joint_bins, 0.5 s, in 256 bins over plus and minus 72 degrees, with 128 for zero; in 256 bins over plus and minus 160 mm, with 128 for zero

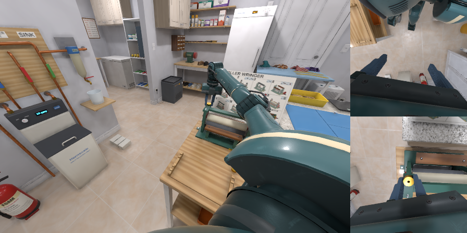R joints 70 61 -40 47 -120 106 30, 471 -622 198, 1 0 -100, -79 -61 0, 26. L joints 153 38 -101 114 -34 98 -106, 260 124 447, 0 0 -100, 0 100 0, 110. Torso joints 417. Base. Head -39 34. Camera 98 -56 543, 64 -51 -57, -62 -78 0

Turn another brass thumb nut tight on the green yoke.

125 126 138 128 121 130 175 35 128 128 128 128 128 128 128 255 128 128 128 128 128 128
